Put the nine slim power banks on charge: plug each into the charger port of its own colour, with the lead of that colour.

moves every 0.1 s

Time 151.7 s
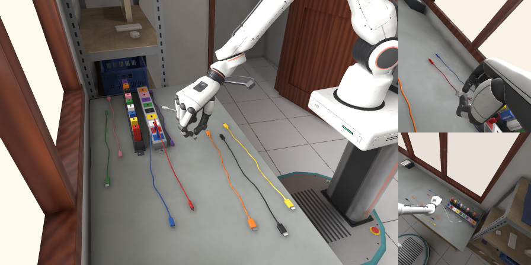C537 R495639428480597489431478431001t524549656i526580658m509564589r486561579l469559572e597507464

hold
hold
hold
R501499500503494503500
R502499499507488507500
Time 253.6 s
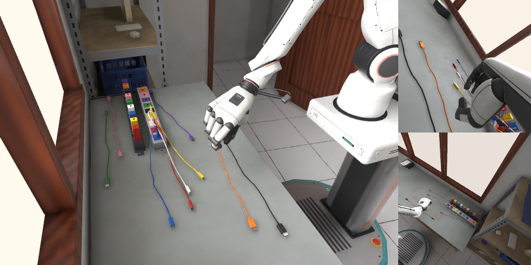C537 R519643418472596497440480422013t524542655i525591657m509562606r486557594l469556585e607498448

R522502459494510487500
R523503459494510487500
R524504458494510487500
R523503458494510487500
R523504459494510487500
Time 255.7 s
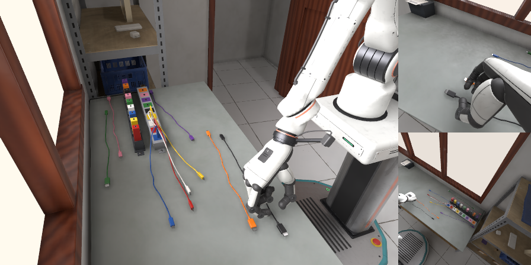C537 R553656364526593474408515463013t524542655i525591657m509562606r486557594l469556585e606502426

hold
hold
R504502493500501499500
R508506485
R510510481500501499500
R509513482500502499500
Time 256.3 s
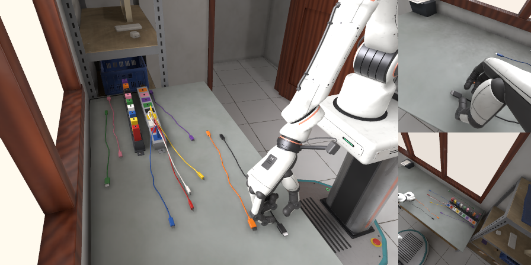C537 R555658359527592473408517464013t524542655i525591657m509562606r486557594l469556585e605504421

R505511489500502500500
R503509497500502501500
R500504500
R500501501
hold
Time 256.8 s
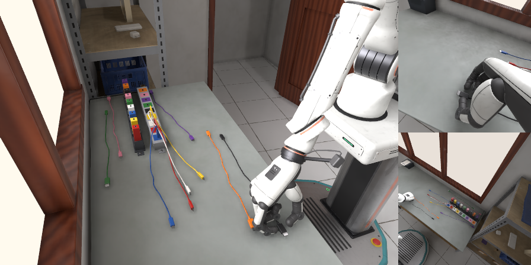C537 R557663355526593473407517466013t524542655i525591657m509562606r486557594l469556585e603506417

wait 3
R501500502
hold
R500501501
R500501501
R500502501
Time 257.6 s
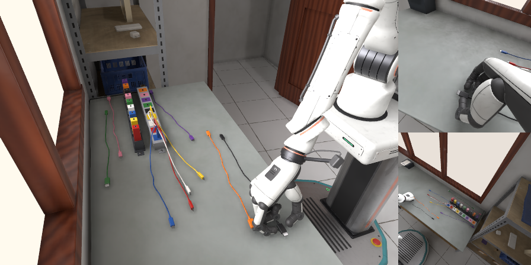C537 R557663355526593473407516466013t524542655i525591657m509562606r486557594l469556585e603506417

hold
R501502501i499500500
R501502501
R501499501
hold
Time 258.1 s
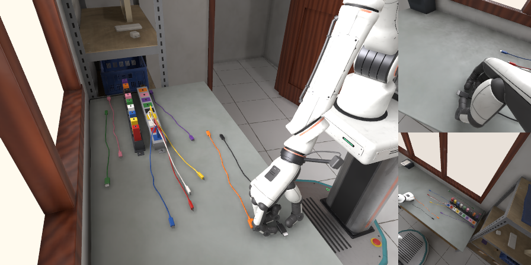C537 R557664355526593473407516466012t524542655i525590656m509562606r486557594l469556585e603507417

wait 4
R501499501
Rt500503500i500498501
Rt500505499i501495500
R500499501t500505500i501495500
Ri501494500
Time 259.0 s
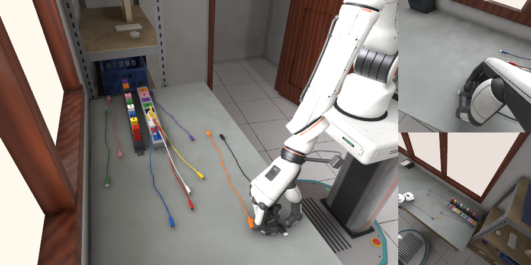C537 R557663355526593473407516466006t524547655i525586657m509562606r486557594l469556585e603507417

Rt500502500i500495500
Rt500502500i500495500
Rt500503500i501495500
Rt500504500i501494500
Rt500500499i500499499
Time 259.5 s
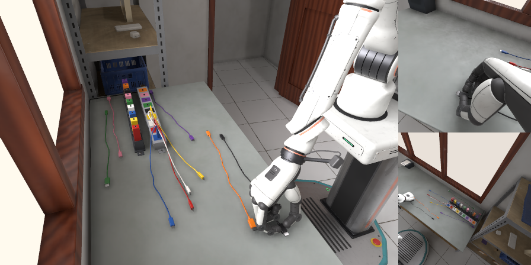C537 R557663355526593473407516466001t524549656i526580658m509562606r486557594l469556585e603507417

R501499501t501509495i501491494m500500498r500500498l501500498
Rt502519490i503483489m500499495r500500496l501501496
Rt503526486i505477485r500500496
Rm500500495r500500496l501501496
R500497501t504527485i505475484m500500495r500500496l501501497
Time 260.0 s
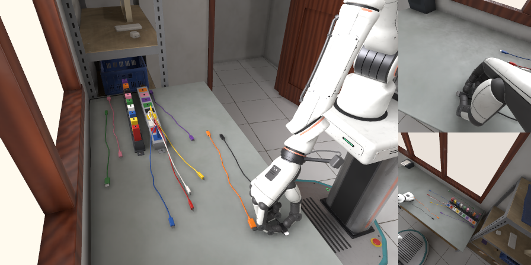C537 R557663355526593473407516466000t524549655i526580657m509561600r486557589l470557580e603506417

R500494501m500500496r500501496l501501497
R500490501m500500496r500501496l500501497
R501487501m500500496r500501496l500501497
R501483501m500500496r500501496l500501497
R501482501m500501496r500501497l500501497
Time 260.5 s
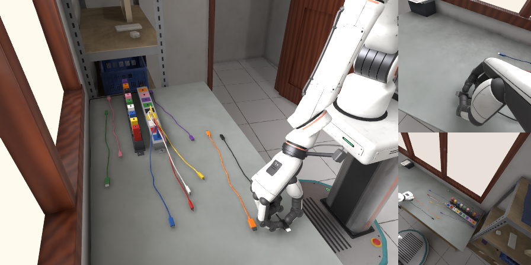C537 R557659355526593473407516466000t525549656i527579657m509561594r486558583l469559575e607503420

R500487501
Rt504528484i504476484m500502498r499502498
hold
hold
R500498503500497501500t503526486i504477486m500501499r500501499l500500499
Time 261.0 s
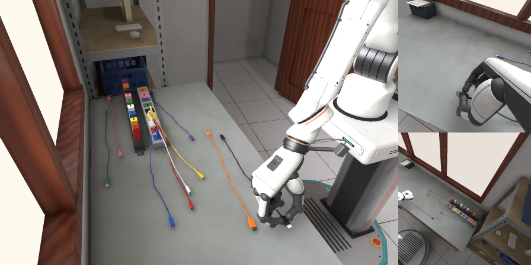C537 R557655355526593473407516467001t524549656i527580657m509564590r485560580l469560573e609502422

R499497506500495502500t503523488i503480488
R496495510499492502500t503521489i503481489
R494493513499488503500t503519490i503482489
R493492516499485504500t502517491i501483490
R494492518499484504500t502517491i503484490
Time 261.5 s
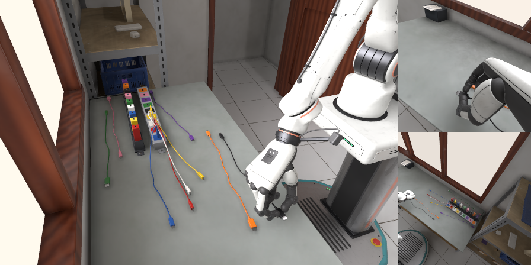C537 R554652361526594477414511450001t525549656i526580658m509564589r486561579l468560572e608501426

R494491518499483504500i503484491
R493491518500482504500t502516491i503485491
R492491518500482503500
R493491519500482502500
R493491519500482502500t501515492
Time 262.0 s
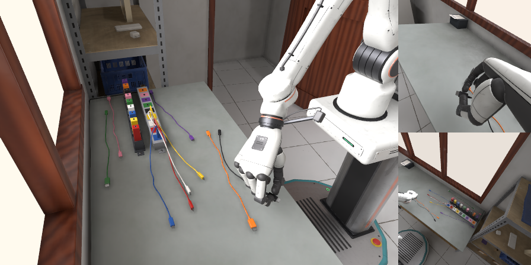C537 R551647371526595485435505424001t525550655i528580658m509564589r486561579l468560572e605500433

R493492518500482503500
R493491518500482503500
R493491518500482503500
R493491518500482503500
R493491518500482503500
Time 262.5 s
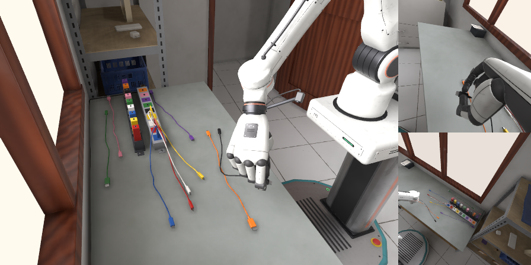C537 R547643380523597492461502408001t525550655i528580658m509564589r486561579l468560572e602501437

R493491518500482503500
R493491518500482504500
R493491519500483504500
R493491519500483505500
R492492519500483507500
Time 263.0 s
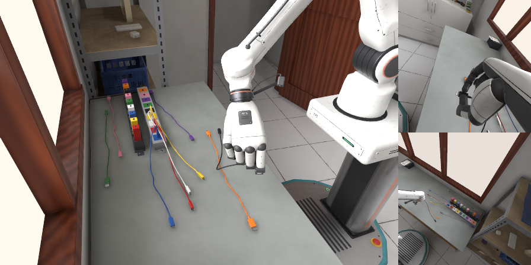C537 R542638391516599499497500400001t525550655i528580658m509564589r486561579l468560572e599502440

R491493519501485509500
R490493521502487511500
R490494522502487513500t503514492
R489495522502488514500
R490495522503489514500
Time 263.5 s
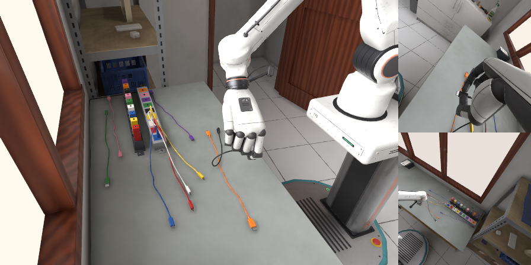C537 R535636403494600503523504403001t525550655i528580658m509564589r486561579l468560572e602500443

R490495522503490515500
R490495522502490515500
R490496522502490515500
R489496522503490515500
R490496522503489515500
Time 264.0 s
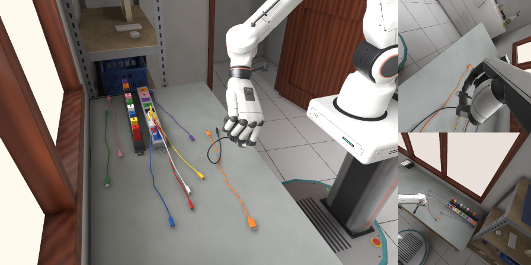C537 R527633415465594502539517409001t526550655i528580658m509564589r486561579l468560572e609497447

R490495522502489515500
R490496522502490515500
R489496522502490514500
R489496522503490515500
R490496522503490515500
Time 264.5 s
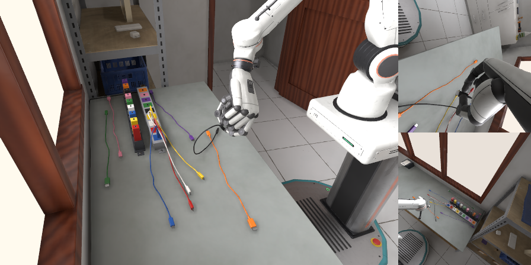C537 R520630426441580495549532419001t526550655i528580658m509564589r486561579l468560572e614496450

R490496523503489515500
R489496523502489515500
R489497523502490515500
R489497522502490515500
R489496522503490515500
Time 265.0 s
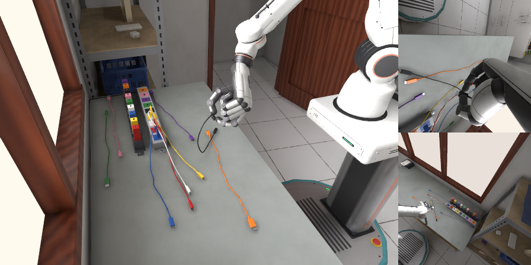C537 R513628438423561483553549431001t526550655i528580658m509564589r486561579l468560572e614496454

R489497523503490515500
R489497523502490515500
R489497523502490515500
R488496523502489515500
R489497522502490515500
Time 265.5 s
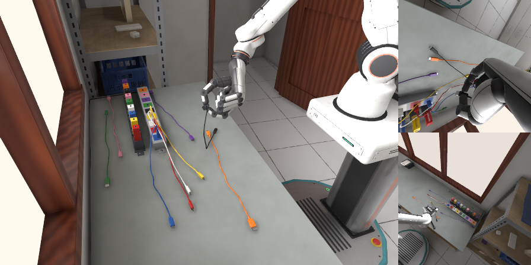C537 R506625449413538468550566443001t526550655i528580658m509564589r486561579l468560572e609498460

R489497522502490515500
R489497522502490515500
R489497522502490515500
R488496522503490515500
R488488522502490515500
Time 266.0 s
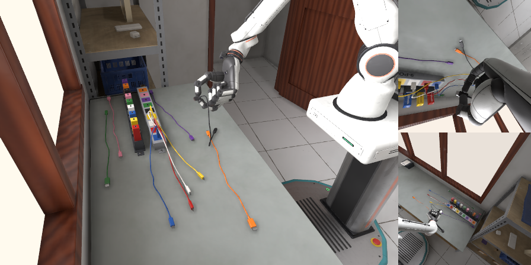C537 R499622460414515451539580455001t526550655i528580658m509564589r486561579l468560572e602503470

R491478519501491514500
R497464510500495511500
R502453501499498508500
R505448495498499504500
R506448492498500502500
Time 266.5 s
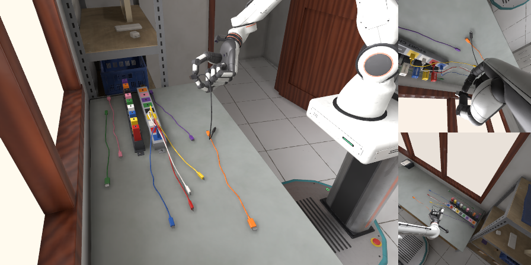C537 R498601464418500443529586458001t526550655i528580658m509564589r486561579l468560572e608500470

R506448491498501502500t503514493
R507448491497501502500
R507448492497501502500
R506452492498502502500
R504469494
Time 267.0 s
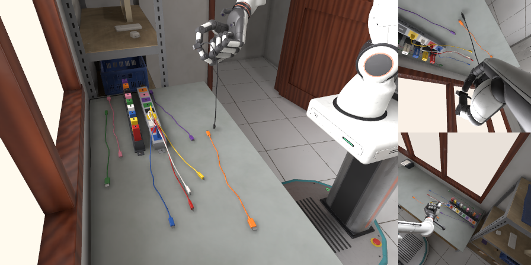C537 R501573461416497446525585455001t526549655i528580658m509564589r486561579l468560572e625493458

hold
R500500500
hold
hold
hold
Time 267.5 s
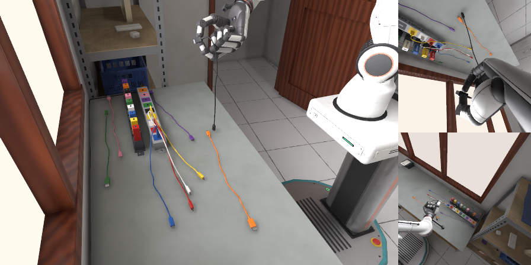C537 R501571460416496446525585454001t526549655i528580658m509564589r486561579l468560572e626493458

hold
R501501499
hold
hold
hold
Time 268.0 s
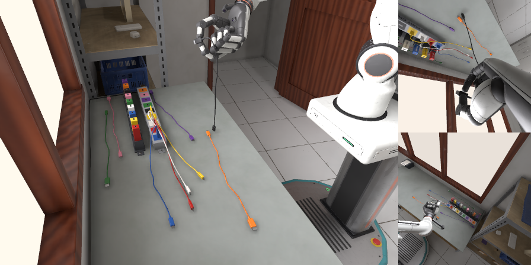C537 R501571460416495446525585454001t526549655i528580658m509564589r486561579l468560572e626493458

R501482488499503498500
R502466475497506495500
R502468462496508492500
R499483456496508490500
R496493453495509489500
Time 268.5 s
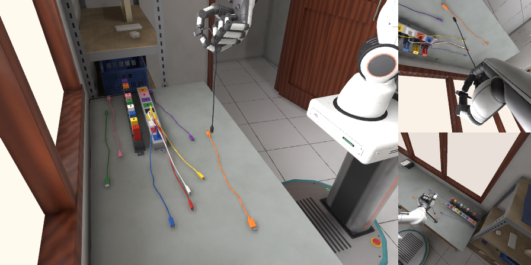C537 R501561448411501455528581448001t526549655i528580658m509564589r486561579l468560572e639492450

R495496453495510489500
R496497454495510489500
R497497456496509490500
R498498468497506493500
R499499481498503496500
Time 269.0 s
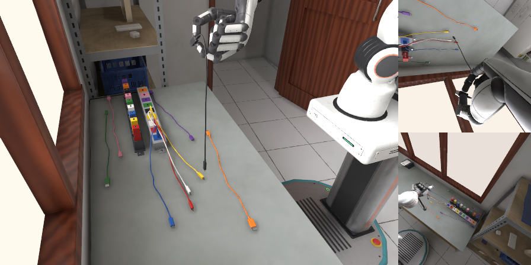C537 R498560424405517473531570436001t526549655i528580658m509564589r486561579l468560572e647492448

R499500493499501498500
hold
hold
hold
hold
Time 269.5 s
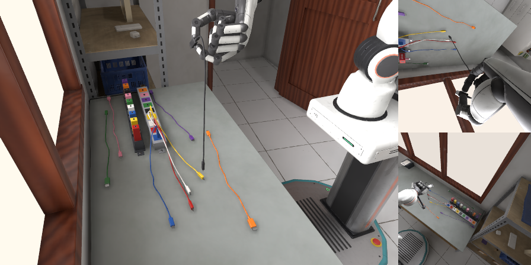C537 R497560422405518473532569435001t526549655i528580658m509564589r486561579l468560572e647492448

hold
hold
R500500501
hold
hold
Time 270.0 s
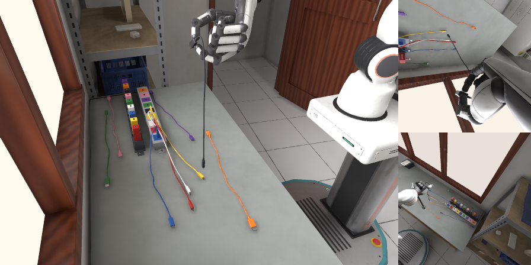C537 R497560422405518473532569435001t526549655i528580658m509564589r486561579l468560572e646492448

R501499501
hold
hold
hold
hold
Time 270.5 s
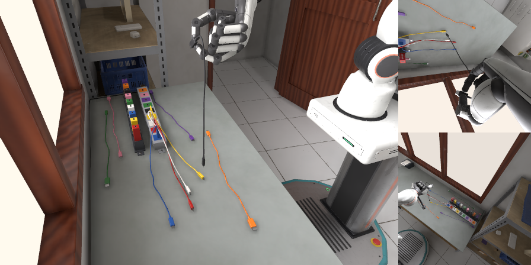C537 R497560422405518473532569435001t526549655i528580658m509564589r486561579l468560572e646492448

hold
hold
hold
hold
hold
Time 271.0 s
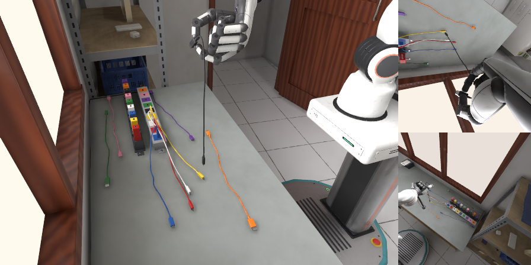C537 R497560422405518473532569435001t526549655i528580658m509564589r486561579l468560572e646492448

hold
hold
hold
hold
hold
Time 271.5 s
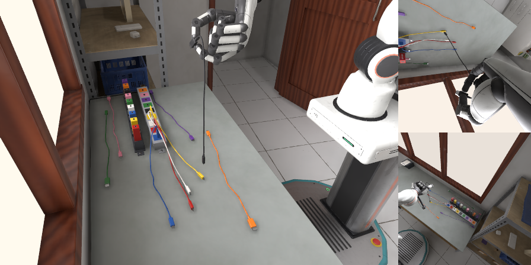C537 R497560422405518473532569435001t526549655i528580658m509564589r486561579l468560572e646492448

R501501501
R501502502499500501500
R501503504
R501506506498500502500
R500509508498499502500
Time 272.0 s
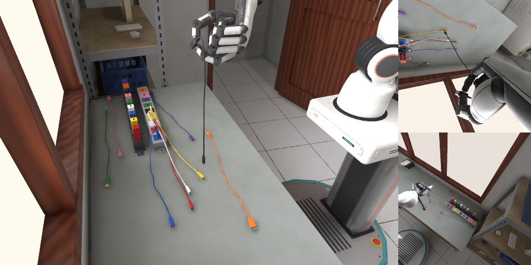C537 R498562423405516473531568434001t526549655i528580658m509564589r486561579l468560572e646492448

R499512510498499502500
R497515512498500503500
R496518514497500503500
R495522517497500503500
R494525520498500502500
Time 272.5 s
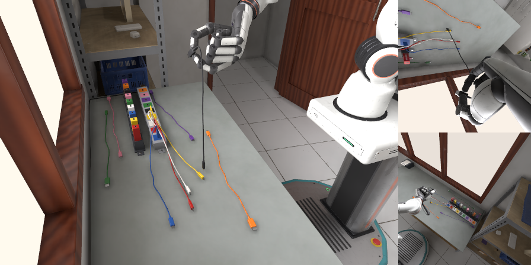C537 R496570430405510471528567431001t526549655i528580658m509564589r486561579l468560572e639492449

R492527522498500502500
R490528523498501501500
R488531523
R487532524499501500500
R487532525498501499500
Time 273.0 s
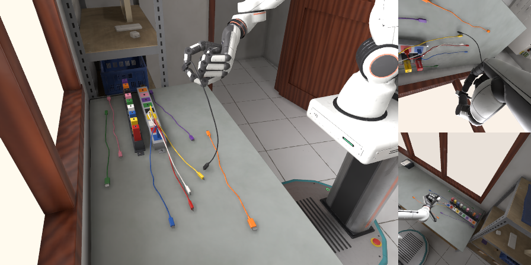C537 R490587443405508471527565429001t527549655i528580658m509564589r486561579l468560572e621494455

R487531525498501499500
R487531525498501498500
R486532525497502497500
R484531525496502496500
R483531526495502495500
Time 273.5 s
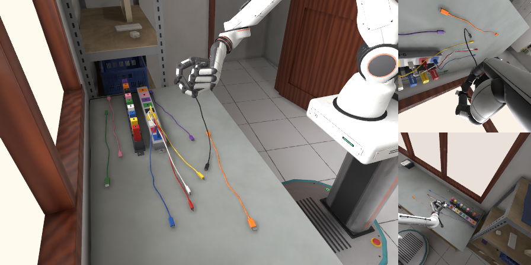C537 R482604456405510472528559424001t527549655i528580658m509564589r486561579l468560572e602502466

R483529526494503495500
R482530527493503494500
R480529527491503492500
R479528528490504491500
R478527527489505491500
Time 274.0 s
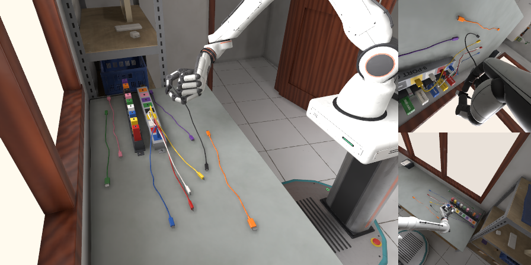C537 R471621471405519474532542415001t527549655i528580658m509564589r486561579l468560572e585517479

R477526526489505491500
R476525524489505491500
R476524522489505491500
R479521520490504492500
R481518517491504493500
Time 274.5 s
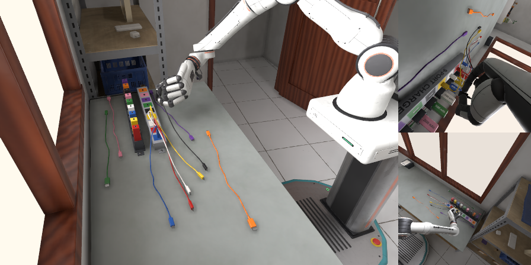C537 R458636485408531476530518406001t527549655i528580658m509564589r486561579l468560572e573538489

R484514513492504494500
R486512511494503495500
R488509509495503496500
R491507506496502497500t503514494i501485490
R494504504498502499500
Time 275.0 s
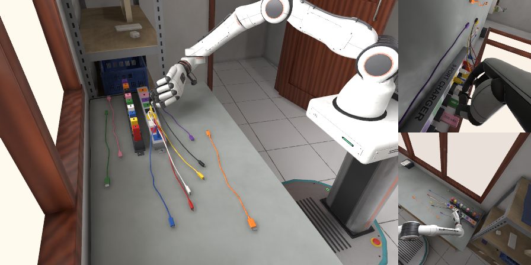C537 R450644490410538476527503404002t527549655i527580657m509564589r486561579l468560572e568553493

R497502502499501499500
R499500501499501500500i502487493
Rt498517491
hold
hold
